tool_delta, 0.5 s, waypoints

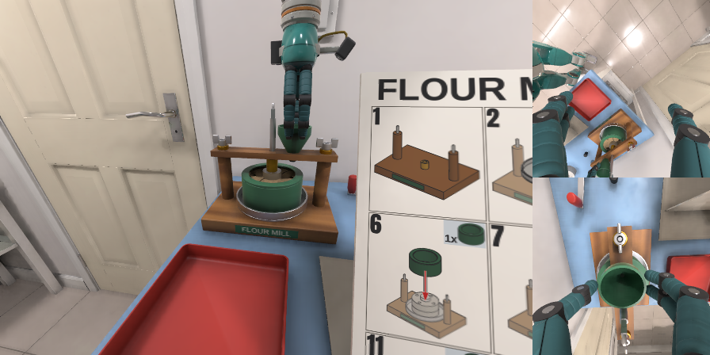R 56 48 348, 2 100 0, -15 0 -99, 65, tips 0 -41 146, 12 40 147, -12 41 147. L -274 -81 165, 1 100 1, -60 0 80, 126, tips 0 75 145, 12 -74 147, -12 -74 147. Base. Head -14 24. Camera 1065, 0 41 91, 100 0 0

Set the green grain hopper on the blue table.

R500500500500500500478t500511498i500490499m500490499 L500500500 B500500500
